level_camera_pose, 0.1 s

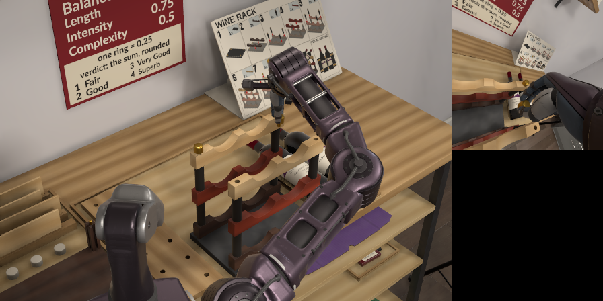R 106 872 1268, 0 100 0, 5 0 100, 11, tips 12 26 104, 20 47 105, 5 52 106, -9 36 47, -18 35 43. Base. Camera 1209, 0 61 79, 100 1 0
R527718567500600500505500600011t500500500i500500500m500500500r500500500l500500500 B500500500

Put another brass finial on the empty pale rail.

R540716567500600500507500600000t500512496i499498500m500489495
